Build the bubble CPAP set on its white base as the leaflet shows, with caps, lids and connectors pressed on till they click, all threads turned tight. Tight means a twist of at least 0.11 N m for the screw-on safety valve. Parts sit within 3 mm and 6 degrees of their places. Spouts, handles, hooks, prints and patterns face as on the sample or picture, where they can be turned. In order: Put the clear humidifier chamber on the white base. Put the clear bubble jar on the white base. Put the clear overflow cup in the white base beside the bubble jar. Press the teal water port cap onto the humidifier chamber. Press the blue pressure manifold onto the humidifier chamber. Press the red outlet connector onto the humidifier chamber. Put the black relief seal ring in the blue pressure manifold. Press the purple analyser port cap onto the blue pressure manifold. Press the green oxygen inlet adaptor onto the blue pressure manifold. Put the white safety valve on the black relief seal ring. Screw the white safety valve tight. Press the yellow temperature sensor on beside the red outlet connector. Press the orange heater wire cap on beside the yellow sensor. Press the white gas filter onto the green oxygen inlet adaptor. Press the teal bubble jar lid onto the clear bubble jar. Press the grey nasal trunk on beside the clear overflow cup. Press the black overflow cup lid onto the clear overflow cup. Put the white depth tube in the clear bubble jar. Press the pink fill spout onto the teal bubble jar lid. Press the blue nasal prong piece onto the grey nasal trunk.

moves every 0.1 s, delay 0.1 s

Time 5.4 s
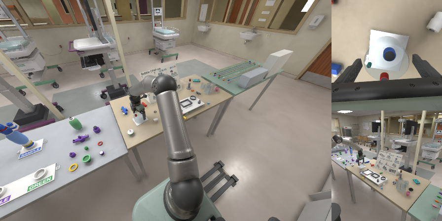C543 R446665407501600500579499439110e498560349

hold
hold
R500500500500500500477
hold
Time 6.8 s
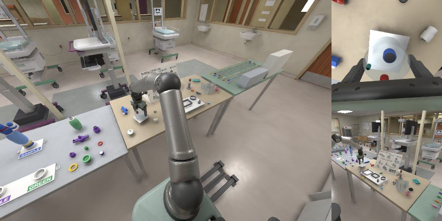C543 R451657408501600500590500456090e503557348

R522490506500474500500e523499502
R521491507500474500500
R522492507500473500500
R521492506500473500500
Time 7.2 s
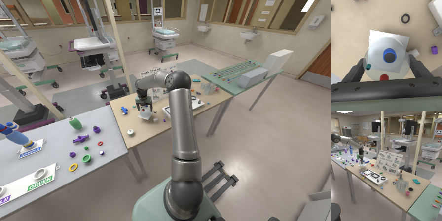C543 R461653411500600500600500495090e513556348

R522493506500473500500
R522494506499474500500
R522495506499474500500
R522495507500473500500e521504501
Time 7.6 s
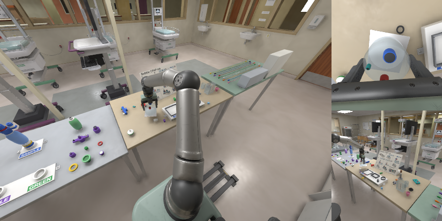C543 R470650414500600500593500536090e521556348

R522495507500473500500
R522497507500473500500
R522498507500473500500
R522497506500474500500
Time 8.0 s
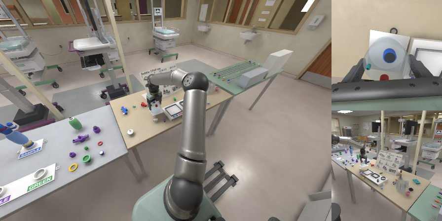C543 R480648417500600500570500571090e530558349

R521498506500474500500
R521499506500473500500e520508501
R522499507500473500500
R522499507500473500500
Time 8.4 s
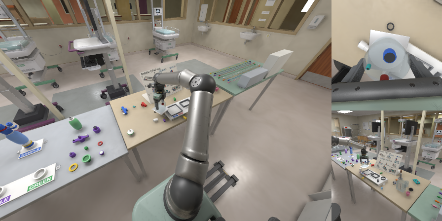C543 R490647420500600499535501594090e538560349

R521500506500473500500
R522500506501473500500
R522501506500473501500
R522502507500474500500
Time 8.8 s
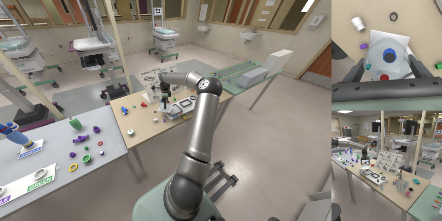C543 R500647423500600500494500600090e545563349

R522503507500474500500e517512501
R521503506500473500500
R522506506501474500500
R520508506501475500500
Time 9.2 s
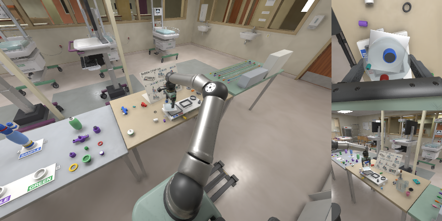C543 R508648425500600499459500591090e553568349

R516510505500480500500
R512511504500485500500
R507507502500492500500
hold
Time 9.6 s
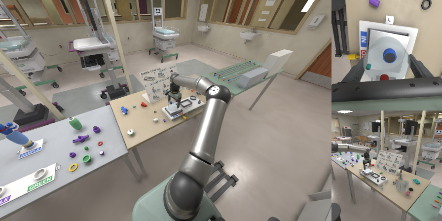C543 R517653428500600500429500570090e557573349

hold
hold
hold
R499500500500499500500
R499502499
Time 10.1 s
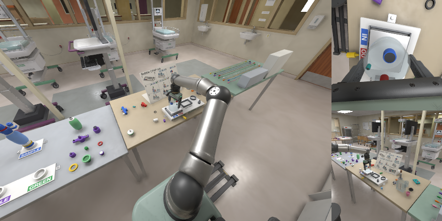C543 R517653428500600500428500569090e557573350

R499504499
R500505500
R500505500
R500505500
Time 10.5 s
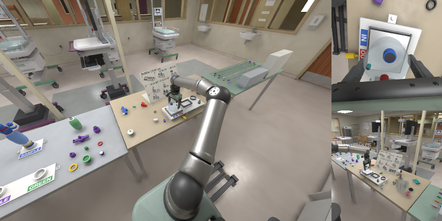C543 R517655428500600500427500568090e557574350

R500505500
R500505500
R500505500e503505500
R500504500
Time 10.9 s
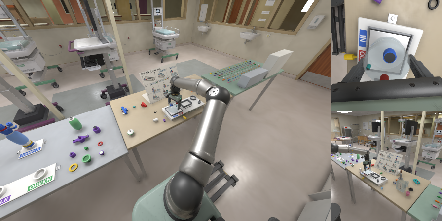C543 R517657428500600500427500568090e557575350

hold
hold
R500500500500500500510
hold
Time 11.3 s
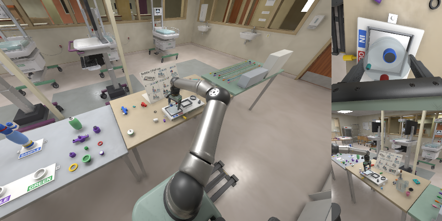C543 R517658428500600500427500568090e558576351

hold
hold
R500497500
R500486500
R501475500500501501500
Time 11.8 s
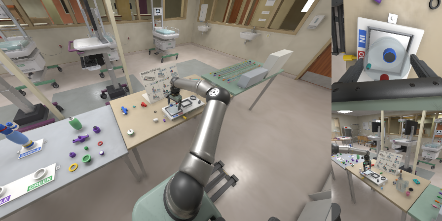C543 R517658428500600500427500568100e558576351

R502468503500505502500
R504467506500511503500
R505476509499517506500
R508485512498522508500e504506502
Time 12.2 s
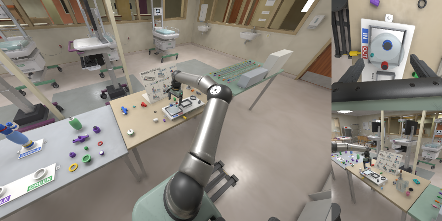C543 R518645429497600500433498574100e557570348

R509493513497524508500
R509496513496524508500
R508498512496523508500
R507500512496521507500
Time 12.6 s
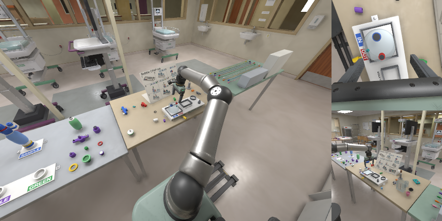C543 R522640435484599499464495593100e558574349

R506500509496517506500
R504500507497512504500
R502500503498506502500
hold
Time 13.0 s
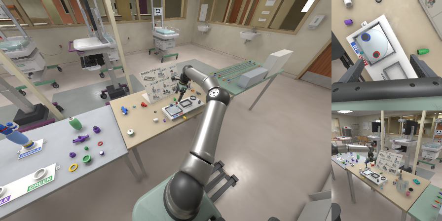C543 R524640439475597499490499600100e558577351

hold
hold
B500499500
B500494500
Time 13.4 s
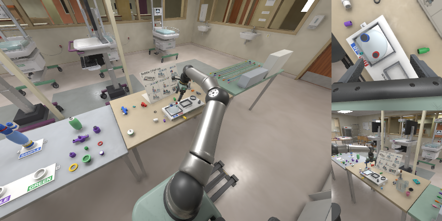C543 R524640439474597498492499600100e558578351

B500486500
R501500501 B500476500
B500467500
B500459499
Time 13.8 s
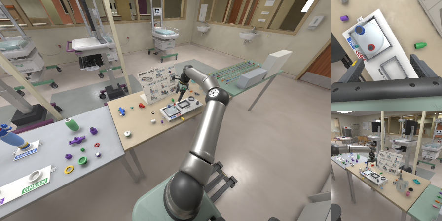C543 R525640439475597499492499600100e557577351

B500452499
B500445499
B500440500
B500437500
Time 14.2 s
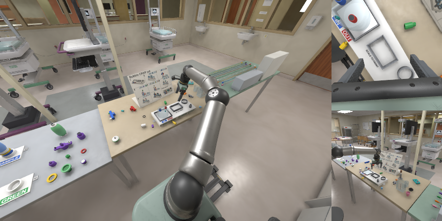C543 R525640439475597498492499600100e555578350

B500435499
B500433499
B500433499
B500435499
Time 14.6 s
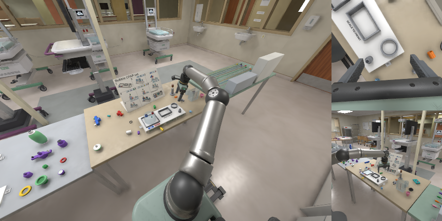C543 R524640439474597498492499600100e555578350

B500439500
B500443500
B500448499
B500455499
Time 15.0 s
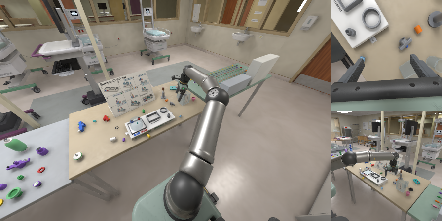C543 R524640439474597498491499600100e555578350

B500463500
B500471500
B500480500
B500489500
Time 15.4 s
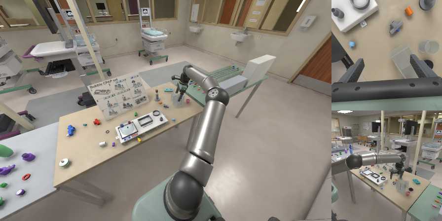C543 R524640439474597498491499600100e557578351

hold
hold
hold
hold
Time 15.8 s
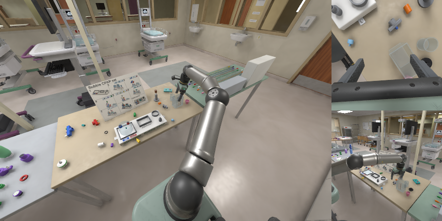C543 R524640439474597498491499600100e558578352

hold
R501496502499503501500
R502492505498507503500
R503495507497511504500
R504499508496513504500
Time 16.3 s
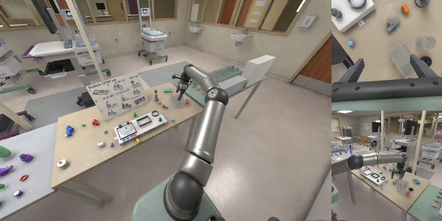C543 R525638440472596498497501600100e557578352

R503500508496511504500
R502499507497508503500
R501500503498505501500
hold
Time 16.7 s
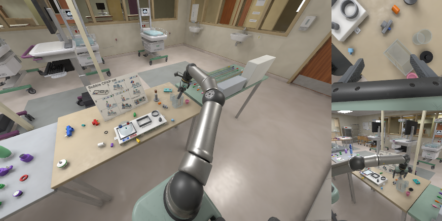C543 R526638443467594498513507599100e555582355

hold
hold
R501500503502494498474
R501500505504488495500
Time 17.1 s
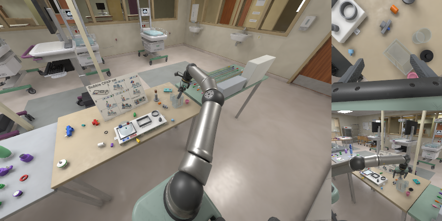C543 R526638444467594498513507599100e555582355

R500501507505483492500
R501500509506479490500
R501501510506477489500
R502503510505477489500
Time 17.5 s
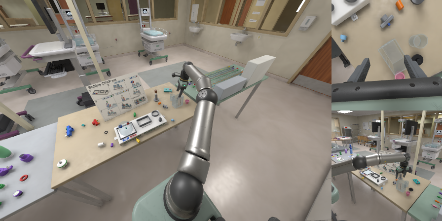C543 R527638447480598498485499599074e549583358

R502509510504477490500
R501516509503478490500
R501519507502482491500
R501517506501487494500
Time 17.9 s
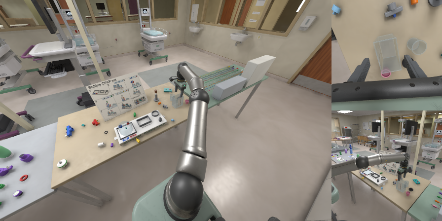C543 R527643451496600499452498588074e541586361

R501511503501493497500
hold
hold
hold
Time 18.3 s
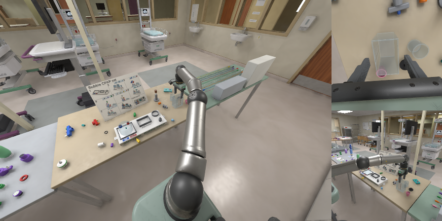C543 R528647452500600500444500583074e540588363

hold
hold
R500514500
R500526500499500500500
R500526500e503513503
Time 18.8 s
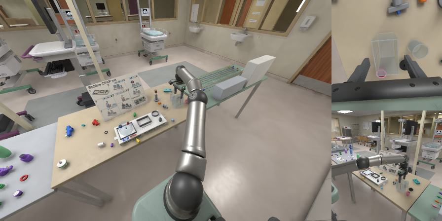C543 R528649452500600500445499583074e540588363

R499518500e505509500
R500513500
R500509500
R500507500
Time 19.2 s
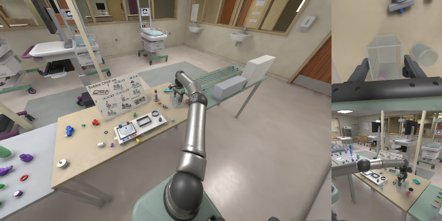C543 R528658452500600500445500583074e541593363

R500504500
R500502500
hold
hold
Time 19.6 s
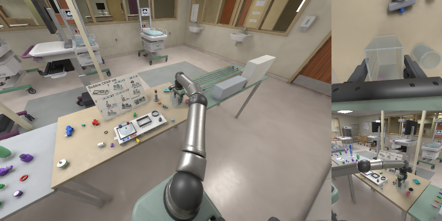C543 R527660452500600499445500583074e542593364

R500500500500500500477
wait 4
R500500500500500500495
hold
hold
R498487499
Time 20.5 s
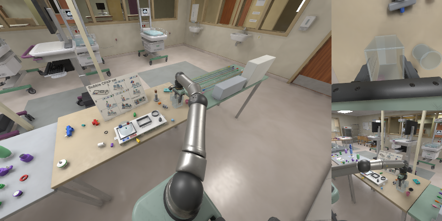C543 R528660452500600500445500583055e542593364

R493474495
R480471484
R468475473500501500500
R461478467e509464483
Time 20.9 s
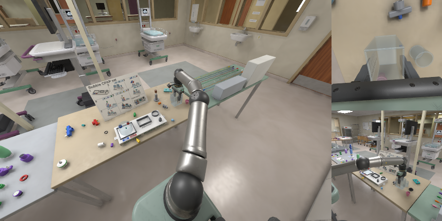C543 R523652449500600500445500583055e543586361

R459481466e504469484
R458484467e499473486
R457487466500501500500e495475488
R458490465
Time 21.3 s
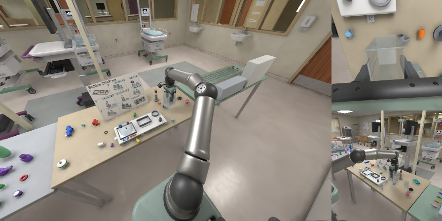C543 R505643434500600500445500584055e545571354

R457492465
R456495465
R457497465e488485493
R457499465500501500500e487488495
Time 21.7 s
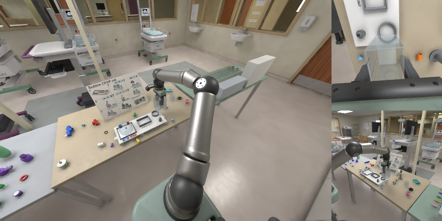C543 R486640419500600500446500584055e540561349

R457501465
R458505466
R461508468
R470512476
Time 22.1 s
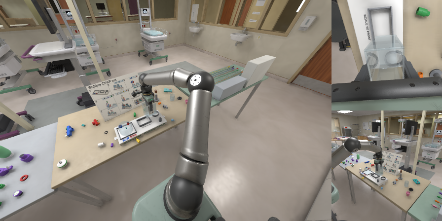C543 R467641403501600501447500585055e533556347

R479514483500501501500
R490510492
R497503498
hold
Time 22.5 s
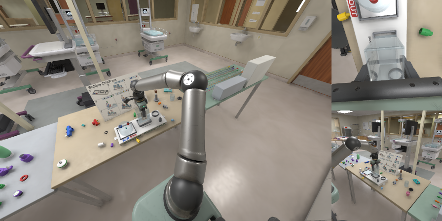C543 R457646395500600501448499585055e527555347

hold
R501500499499499500500
R500501499
R500503499
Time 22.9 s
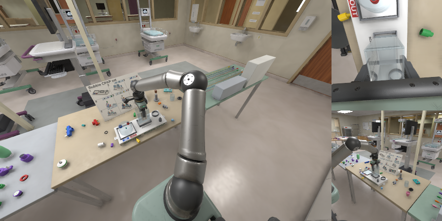C543 R457646395500600500447500585055e527555347

R500504499
R500505500
R500505500
R500505500
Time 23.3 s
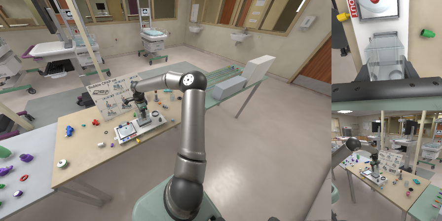C543 R457648394500600500447500585055e527556348

R500505500e501505503
R500506500
R500505500
R500505500
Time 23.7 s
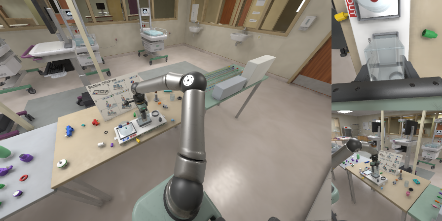C543 R457650394500600500447500585055e527557349

R500506500
R500505500
R500503500
hold
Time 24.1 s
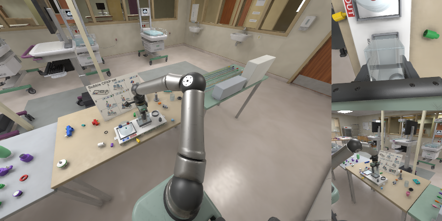C543 R457653394500600500447500585055e527558350

hold
R500500500500500500510
R500500500500500500509
hold
hold
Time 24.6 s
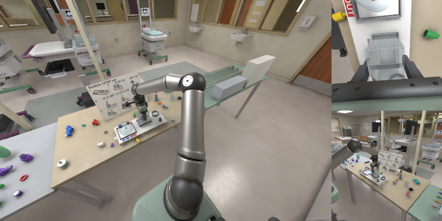C543 R457653394500600500447500585065e527558350

R500494500
R500483500
R501470501
R503461504500499500500
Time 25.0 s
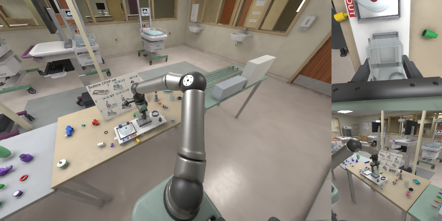C543 R457649394500600500447500585064e527557348

R510465513502497499500
R521482528505495497500e507500499
R529496540506493496500e509508506
R532501544507492495500e508509507
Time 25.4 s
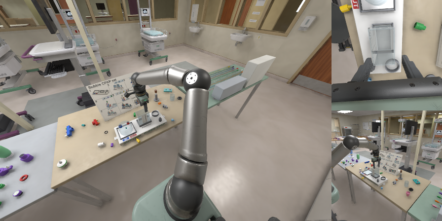C543 R462636401502600504443498582064e529553345

R533500543507492495500e506509506
R532501543507491495500e506510507
R532503543507491495500e505512508
R532506543507492494500e504513509
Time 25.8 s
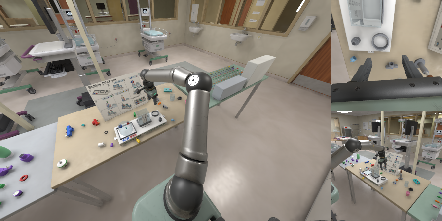C543 R475636418507599513434495575064e533558348

R531508543507493494500e503515510
R531511542507493494500e503517511
R530514541507492494500e503519511
R530517541506492494500
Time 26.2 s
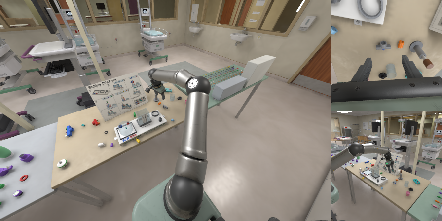C543 R491640439514596525424494565064e534565353

R529519540506493494500
R528520539506493494500
R528521538506493494500
R527522537506494494500
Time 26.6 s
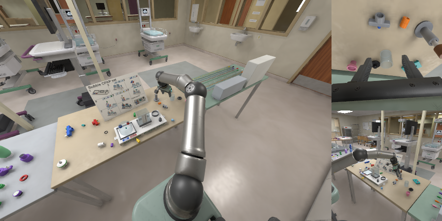C543 R504648457519592535417497555064e534575359

R523520533505495495500e498529512
R518517526504496496500
R512512517503497497500
R504505507
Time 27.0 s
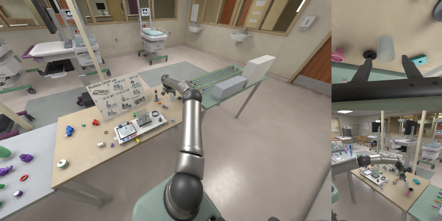C543 R515657471523588542412500548064e533587364

R500501501
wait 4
R499500500
hold
hold
